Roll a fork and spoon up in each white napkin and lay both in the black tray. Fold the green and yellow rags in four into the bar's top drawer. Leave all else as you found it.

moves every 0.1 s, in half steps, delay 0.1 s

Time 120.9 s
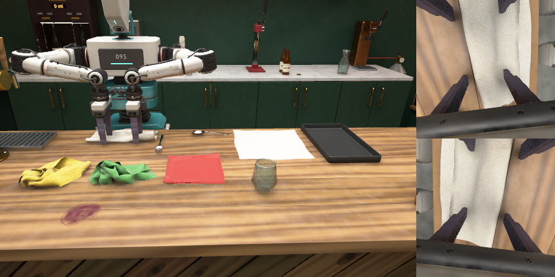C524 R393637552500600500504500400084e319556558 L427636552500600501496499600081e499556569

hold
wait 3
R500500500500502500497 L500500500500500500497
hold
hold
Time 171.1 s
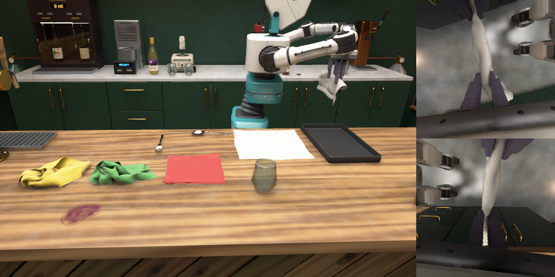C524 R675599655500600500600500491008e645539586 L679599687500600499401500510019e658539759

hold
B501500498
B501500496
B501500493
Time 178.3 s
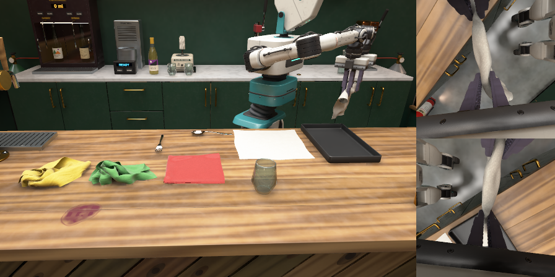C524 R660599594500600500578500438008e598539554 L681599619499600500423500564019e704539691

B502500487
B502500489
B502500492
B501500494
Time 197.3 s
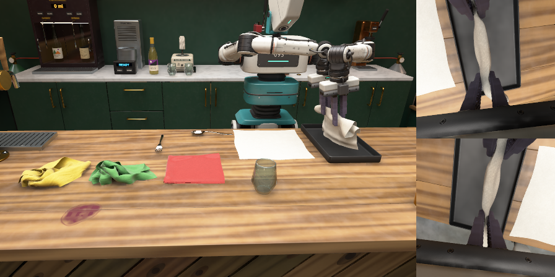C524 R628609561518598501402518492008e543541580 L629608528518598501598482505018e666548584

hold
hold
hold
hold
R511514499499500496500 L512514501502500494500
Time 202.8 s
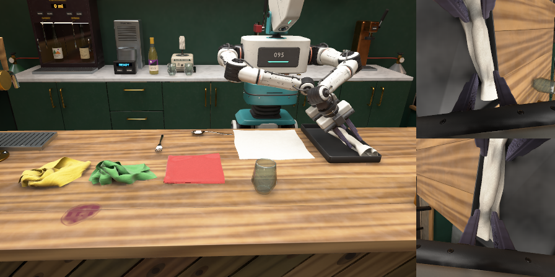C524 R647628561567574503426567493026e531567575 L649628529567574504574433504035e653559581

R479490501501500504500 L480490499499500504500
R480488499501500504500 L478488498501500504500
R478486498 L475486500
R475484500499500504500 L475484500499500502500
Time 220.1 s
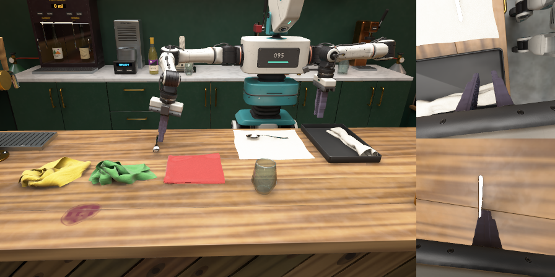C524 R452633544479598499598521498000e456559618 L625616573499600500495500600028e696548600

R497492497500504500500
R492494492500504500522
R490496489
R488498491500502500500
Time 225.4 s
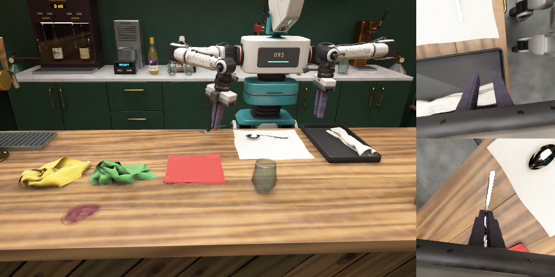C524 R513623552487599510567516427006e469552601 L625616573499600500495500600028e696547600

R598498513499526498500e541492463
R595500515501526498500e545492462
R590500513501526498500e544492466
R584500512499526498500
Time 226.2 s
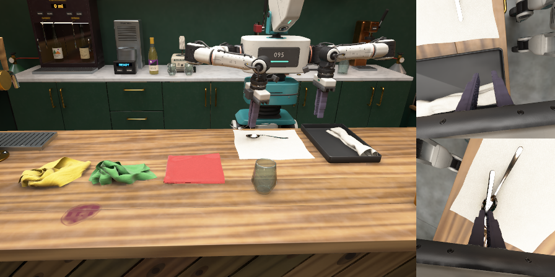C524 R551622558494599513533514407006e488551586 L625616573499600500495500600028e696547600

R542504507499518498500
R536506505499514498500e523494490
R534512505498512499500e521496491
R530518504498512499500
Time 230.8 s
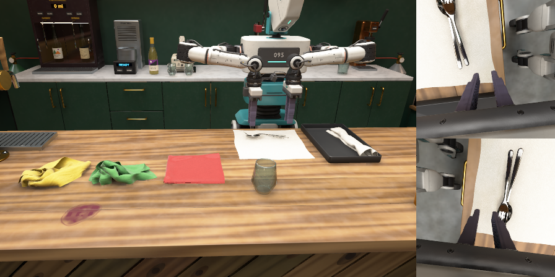C524 R550626573500600501505501400028e479550592 L593625577501600500495500600028e667548584

R488514513500500500500 L479524501
R491522510 L483526502
R492528508 L487526503
R494532507 L491528502
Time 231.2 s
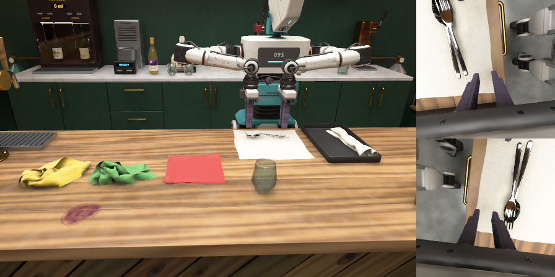C524 R548630576500600500505500400028e476552594 L588631578501600500495500600028e662551583

R494532507 L496528501500500500500
R497520503 L498516499
L498504499
hold
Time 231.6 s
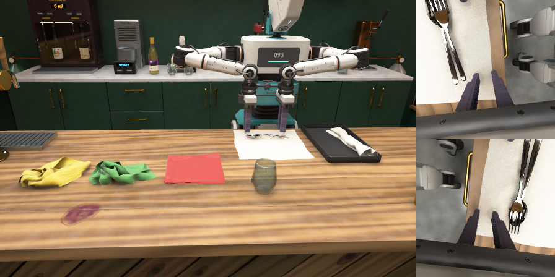C524 R547635577500600500505500400028e475555594 L587635578501600500495500600028e660554582

hold
R501504498 L500504500
R500508500 L501508498
R500508500
L500502500
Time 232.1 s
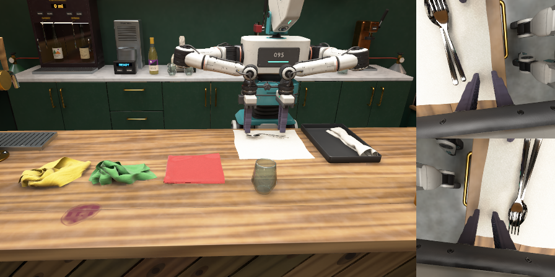C524 R547636577500600500505500400028e475556594 L587636578501600500495500600028e660555582

hold
hold
L500502500
R500504500 L500504500
R500506500 L500504500
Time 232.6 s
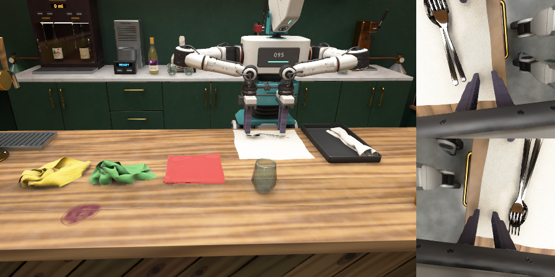C524 R547636577500600500505500400028e475556594 L587636578501600500496500600028e660555582

R500508500 L500506500
R500508500 L500506500
L500506500
L500508500
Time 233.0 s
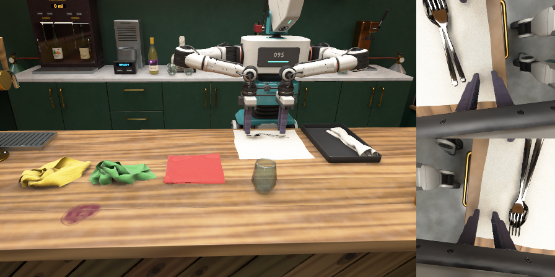C524 R547637577500600500505500400028e475556594 L587637578500600499495501600028e660556582

hold
R500506500500500500495 L500506500500500500496
hold
L501506498
L501504498
hold
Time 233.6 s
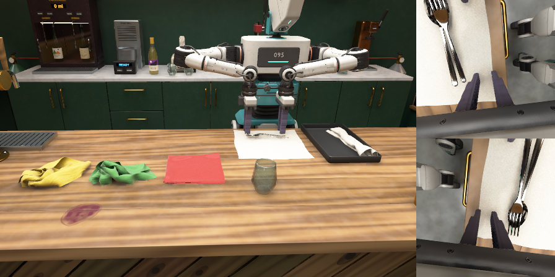C524 R547637577500600500505500400023e475556594 L587637578500600500496500600027e660556582

L501506498500500500497
hold
hold
R501506498500500500496 L501504498500500500497
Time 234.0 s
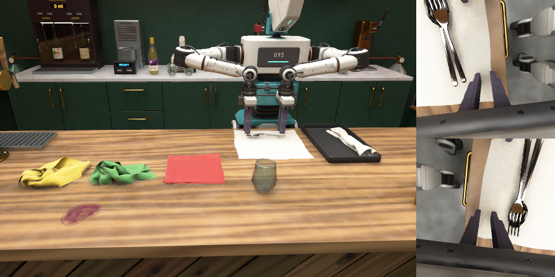C524 R547637577500600500505500400023e475556594 L587637578500600500496500600021e660556582

R501506496 L501506496
R500506494500500500490 L502506494500500500496
R500506494 L502506492
R500506494500500500496 L503506490499500498495
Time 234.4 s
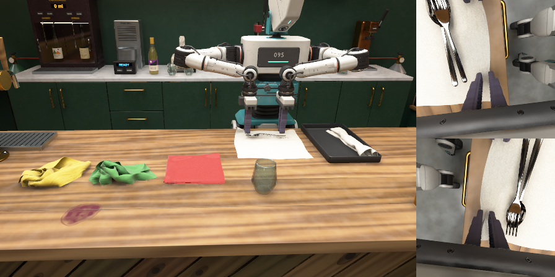C524 R547637576500600500505500400013e475556594 L587637577500600500496500600015e661556582

R500506492 L503506490
R498506491500500500497 L502506492500500500497
R498508491 L502506492
R498506493500500500495 L502506492
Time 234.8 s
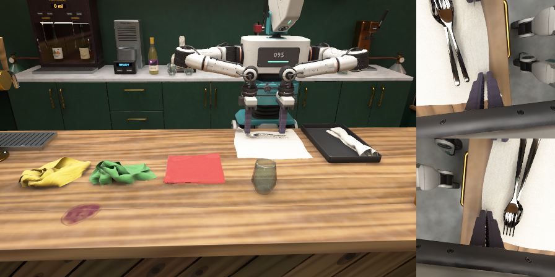C524 R547637575500600500505500400003e475556594 L587637576500600500496500600008e660556582

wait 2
R499508498 L503508497
hold
R499506498
L503506497
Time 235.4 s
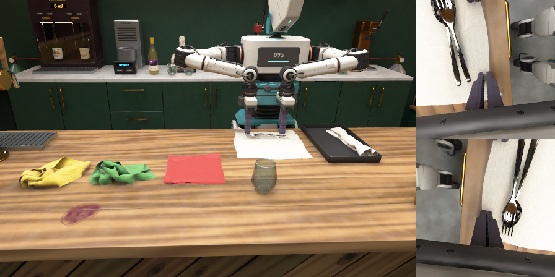C524 R547637574501600500505500400002e476556594 L587637575500600500496500600007e660556582

hold
hold
hold
L503508497
hold
L503506497
hold
hold
L503508497
hold
hold
R499508498 L503506497
hold
R499506498
L503508497
hold
hold
L503506497
hold
hold
L502508499
hold
hold
R499508498 L502506499
hold
R499506498
L502508499
hold
hold
L502506499
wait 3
L502508499
hold
hold
R499508498 L502506499
hold
R499506498
L502508499
hold
hold
L502506499
hold
hold
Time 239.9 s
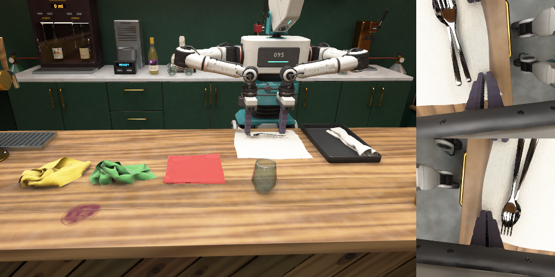C524 R547637574501600500505500400002e476556594 L587637575500600500496500600007e660556582

L502508499
hold
hold
L502506499
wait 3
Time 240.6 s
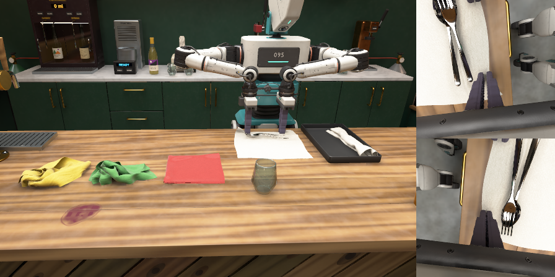C524 R547637574501600500505500400002e476556594 L587637575500600500496500600007e660556582

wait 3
L502498499501500498505
L504492499501500498516
L502492501
L501498502500500500533
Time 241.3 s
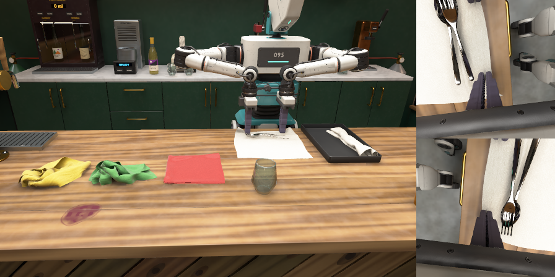C524 R547637574501600500505500400002e476556594 L587636575501600500496500600008e660556582

L499500502
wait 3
L500502500
hold
L500504500
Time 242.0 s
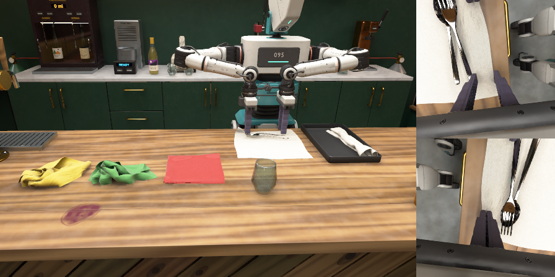C524 R547637574501600500505500400002e476556594 L587636576500600500496500600038e661556582

hold
hold
hold
L511498499
L521494497
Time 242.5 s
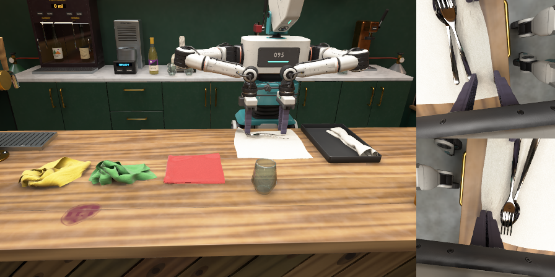C524 R547637574501600500505500400002e476556594 L587636576500600500496500600038e661556582

L523496498
L519500499
L515504498
L511506499
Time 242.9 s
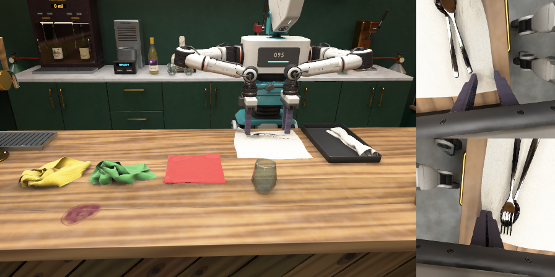C524 R547637574501600500505500400002e476556594 L592636576500600500496500600038e665555583

L506506500
hold
hold
hold
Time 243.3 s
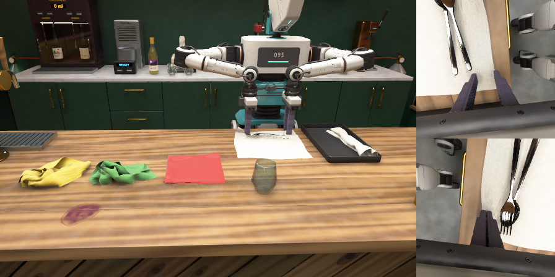C524 R547637574501600500505500400002e476556594 L593637576500600500496500600038e667556583

hold
L500504500
hold
L500506500
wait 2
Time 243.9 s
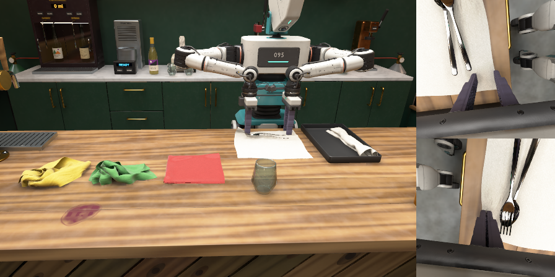C524 R547637574501600500505500400002e476556594 L594637576500600500496500600038e667556583

L501506498
hold
L501506498500500500495
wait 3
L501506498498500499497
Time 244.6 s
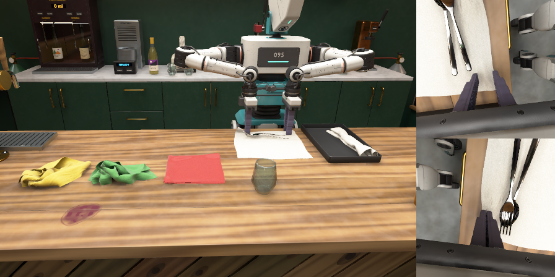C524 R547637574501600500505500400002e476556594 L593637576500600500496500600033e667556583

hold
L499506496500500500497
L500506494
L500506492500500500494
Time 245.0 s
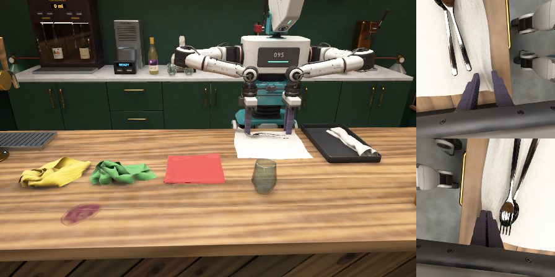C524 R547637574501600500505500400002e476556594 L593637575500600500496500600028e667556583

L502506492
L502508492499498498495
L501508490
L501506490500500500494
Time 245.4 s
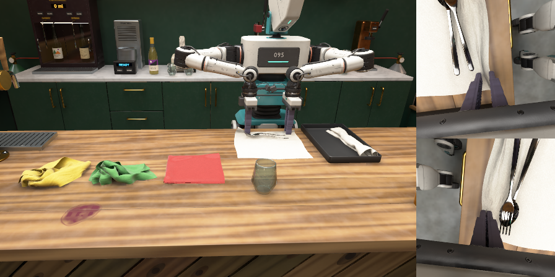C524 R547637574501600500505500400002e476556594 L593637574500600500496500600017e667557583

L503506490
L503506490500500500497
L500508492
L500508494498500499495
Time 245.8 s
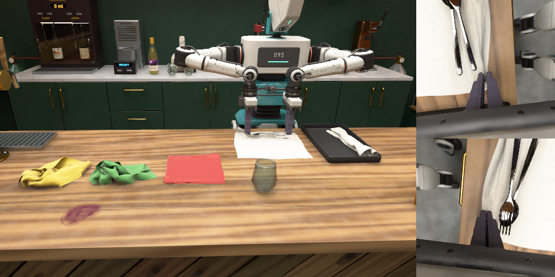C524 R547637574501600500505500400002e476556594 L594637573500600500496500600007e667557583

hold
L501508496
L501506496
hold
hold
L501508498
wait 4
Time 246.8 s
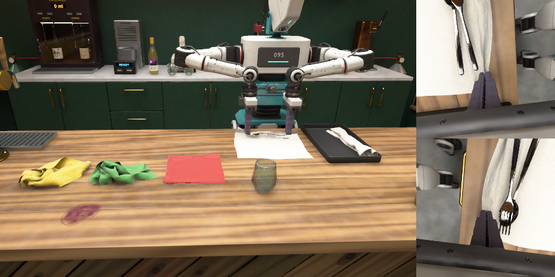C524 R547637574501600500505500400002e476556594 L593637572500600499496501600002e666557583

hold
R498504501 L502504499
R498502501499502502500 L502500501
R498498506 L501498504
R500498508 L500496508502500501500
R499496512 L499496512
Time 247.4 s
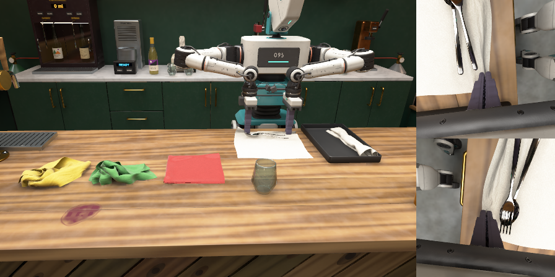C524 R547637575500600500504500400002e476556594 L594637573500600500496500600002e667557583

R498498516 L498498516
R499498520 L499498520
R498500524 L500498525
R500500525 L500498525
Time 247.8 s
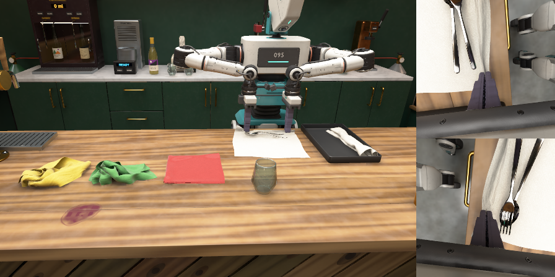C524 R547636579500600500504500400002e475556594 L593636577500600500496500600002e667556583

R500500523 L498498522
R499498518 L498498516
R499496512 L499498512
R500494506504500501500 L500496506502500499500
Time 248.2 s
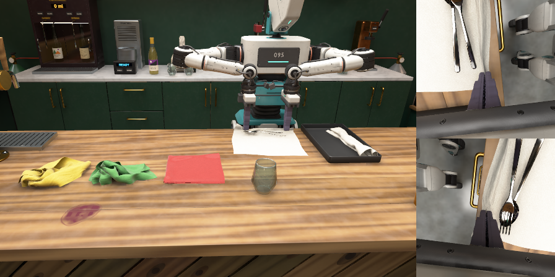C524 R547636583500600500504500400002e474556595 L593636581500600500496500600002e667556583

R502492501506500500500 L499492502506500500500
R501488496506500500500 L499488498506500500500
R499484496506500500500 L501486496506500500500
R500482494506500500500 L501486498506500502500
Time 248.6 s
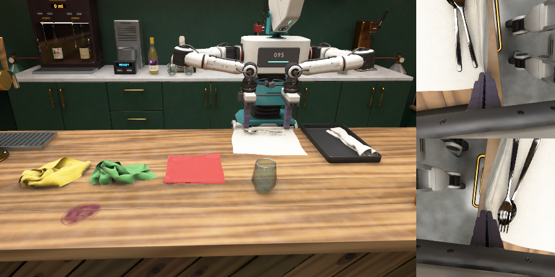C524 R547634583500600504504504400002e474556595 L593634581500600504496496600002e667556583

R501482490506500502500 L502486494506498502500
R501484488508500502500 L500486492508500500500
R499486487510500501500 L501486490511500499500
R500484485513500499500 L501486488513500499500
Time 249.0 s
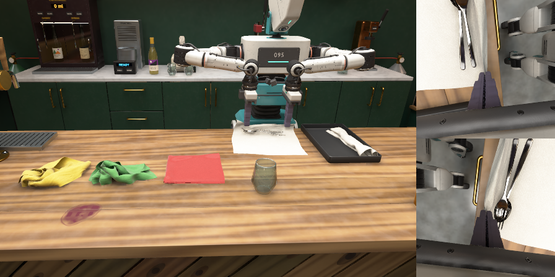C524 R547630581499600510504510401002e475554594 L593630580500600510496490599002e667555584

R501484482512500501500 L500486485512500501500
R502488478512500501500 L500490484512500501500
R502492478512500501500e518496486 L501492482512500501500
R500496475512500501500e518496486 L501496480512500501500
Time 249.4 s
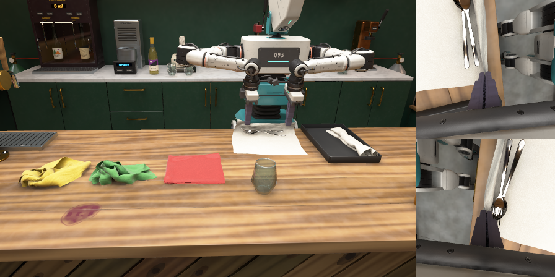C524 R547627577499598519504519402002e478554592 L593628576499598519495481598002e666556583

R501498473512500501500e521500485 L502500478512500501500
R501500473513500499500 L502500478513500499500
R501500473513500499500 L500500475513500499500
R501498473512500501500 L500500475512500501500e477504494
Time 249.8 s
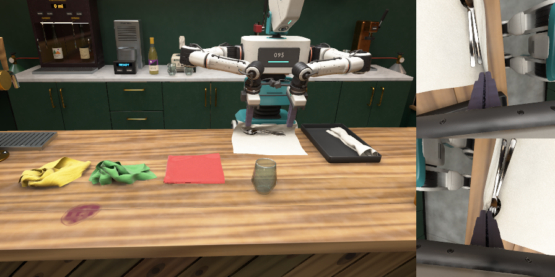C524 R547626571499596529504529404002e482554589 L594627571499596529496471596002e663558582

R503498474512500501500 L500500475512500501500
R501502473512502501500 L502502476510500501500
R500504475510502501500 L502504478508500500500
R500504477508500502500 L501506480508500500500
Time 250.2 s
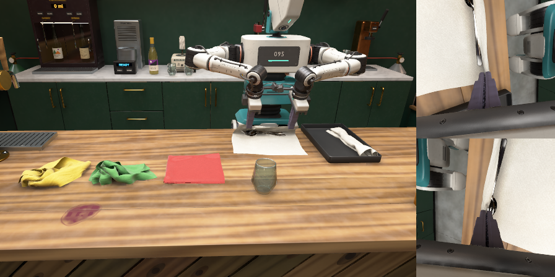C524 R547626565499592538503538408002e488555585 L594627566499593538496462593002e658560581

R501506480508498502500 L501510482508500500500
R501508480508500500500 L501512482508500500500
R501508482508500500500 L501512482508500500500
R500510484 L502512484506500500500
